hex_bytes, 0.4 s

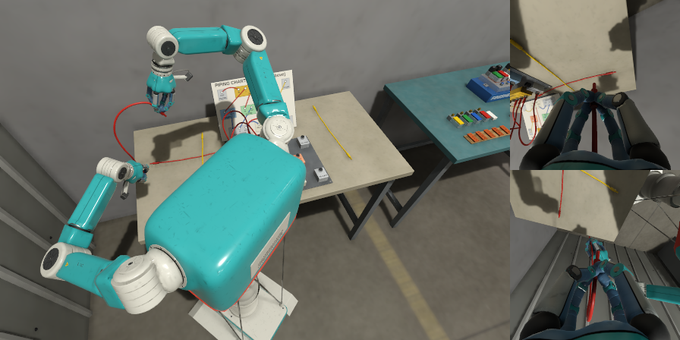R -304 604 730, -24 96 -13, -20 -18 -96, 0, tips 0 0 121, 7 0 123, 0 13 121, -11 0 121. L -437 885 676, 6 82 57, -81 37 -46, 5, tips 0 6 122, 8 0 122, 0 -12 124, -9 0 123. Base. Camera 1075, 1 79 62, 100 -1 0

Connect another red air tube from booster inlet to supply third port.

800800800800800800FFF80080080080080080080080080080080D8006C36F35B4800800800FFF800800800800800800800800800800800800800800800
